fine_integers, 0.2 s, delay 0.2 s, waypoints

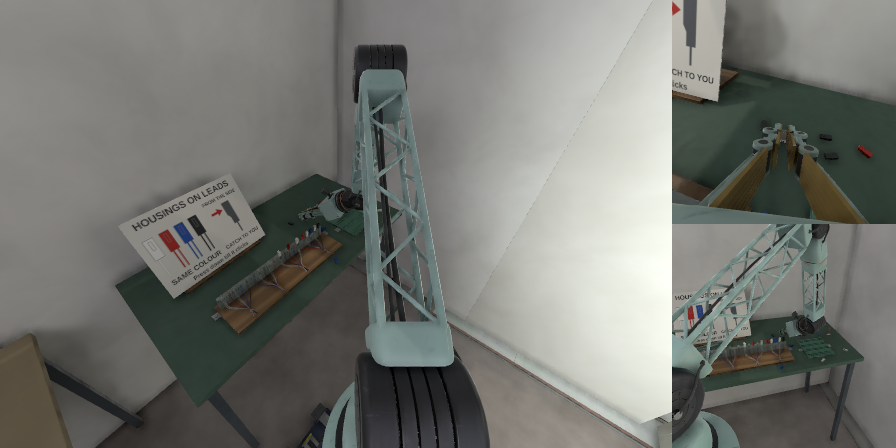R 783 -514 44, 80 17 -58, 21 -98 -1, 10. Camera 35 145 820, 49 -58 -65, -76 -64 0
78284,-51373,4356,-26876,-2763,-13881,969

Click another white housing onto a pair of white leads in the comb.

77872,-49390,7065,-26805,-2527,-12295,0
